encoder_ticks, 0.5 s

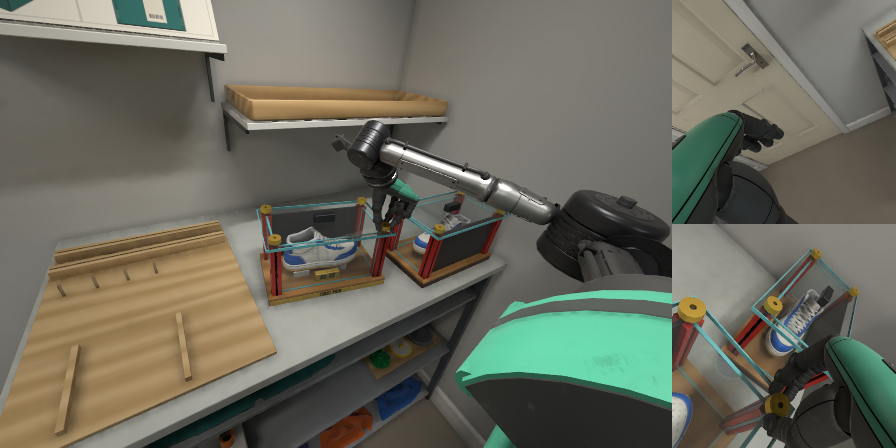R joints 80 81 -66 102 53 -111 106, 442 -527 174, 1 -1 -100, -9 -100 1, 17, tips 16 30 125, 24 60 126, 7 63 126, -10 43 56, -22 41 51. L joints 93 74 -33 96 80 -108 15, 444 427 421, 0 1 -100, -100 0 0, 96, tips 15 12 123, 21 -106 124, 4 -106 125, -13 -107 122, -28 -104 102. Torso joints 240. Base. Head -42 26. Camera 128 -61 494, 61 -60 -52, -66 -75 9
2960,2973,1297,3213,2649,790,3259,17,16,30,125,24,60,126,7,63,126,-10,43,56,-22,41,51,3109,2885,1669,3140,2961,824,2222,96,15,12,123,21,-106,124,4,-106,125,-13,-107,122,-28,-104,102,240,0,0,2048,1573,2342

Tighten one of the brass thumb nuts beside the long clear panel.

2928,3143,1302,3328,2708,1117,2889,31,15,22,125,24,70,125,7,69,125,-10,42,59,-22,41,53,3109,2884,1669,3139,2961,824,2222,96,15,12,123,21,-106,124,4,-106,125,-13,-107,122,-28,-104,102,240,0,0,2048,1574,2342
